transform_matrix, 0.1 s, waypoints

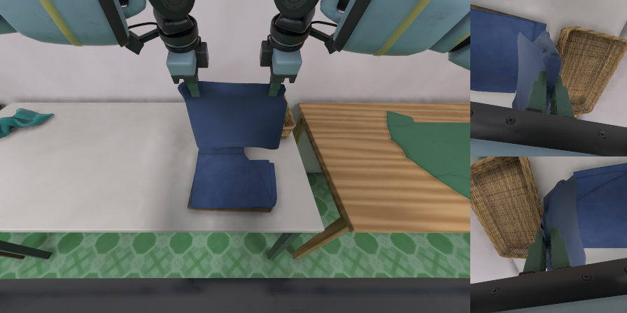R 599 -98 330, 31 0 -95, -95 1 -31, 8. L 599 102 328, 31 1 -95, 95 0 31, 8. Base. Head 0 50. Camera 192 0 544, 64 0 -77, 0 -100 0
right matrix: -0.010 -0.949 0.314 0.599 -1.000 0.010 -0.003 -0.098 0.000 -0.314 -0.950 0.330; gripper: 0.008
left matrix: -0.003 0.949 0.314 0.599 1.000 0.000 0.011 0.102 0.010 0.314 -0.949 0.328; gripper: 0.008
base: 0.000 0.000 0.000
head: -0.002 0.872

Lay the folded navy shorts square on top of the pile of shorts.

right matrix: -0.010 -0.921 0.390 0.611 -1.000 0.010 -0.003 -0.097 -0.001 -0.390 -0.921 0.323; gripper: 0.007
left matrix: -0.002 0.921 0.390 0.610 1.000 -0.002 0.011 0.102 0.011 0.390 -0.921 0.321; gripper: 0.005
base: 0.000 0.001 -0.001
head: -0.005 0.872
